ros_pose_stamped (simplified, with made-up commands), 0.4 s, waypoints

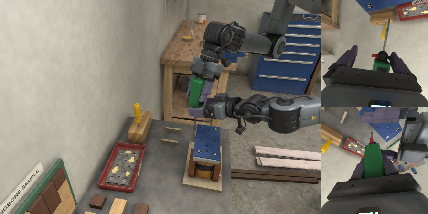R 363 125 1175, 23 30 -93, -79 62 0, 46. L 341 104 1118, 72 -57 -41, 62 78 0, 94. Base. Camera 372 806 1564, 14 -83 -55, -99 -17 0
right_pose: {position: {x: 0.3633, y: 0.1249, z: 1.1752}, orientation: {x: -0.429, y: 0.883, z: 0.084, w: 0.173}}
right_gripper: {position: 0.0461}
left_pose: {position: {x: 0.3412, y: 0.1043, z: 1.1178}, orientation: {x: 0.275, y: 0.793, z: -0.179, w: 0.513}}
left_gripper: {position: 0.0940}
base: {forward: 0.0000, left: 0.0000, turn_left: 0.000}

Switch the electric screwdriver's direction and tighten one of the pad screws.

right_pose: {position: {x: 0.3638, y: 0.1252, z: 1.1761}, orientation: {x: -0.428, y: 0.883, z: 0.085, w: 0.175}}
right_gripper: {position: 0.0363}
left_pose: {position: {x: 0.3394, y: 0.1078, z: 1.1202}, orientation: {x: 0.276, y: 0.793, z: -0.180, w: 0.513}}
base: {forward: 0.0000, left: 0.0001, turn_left: 0.000}
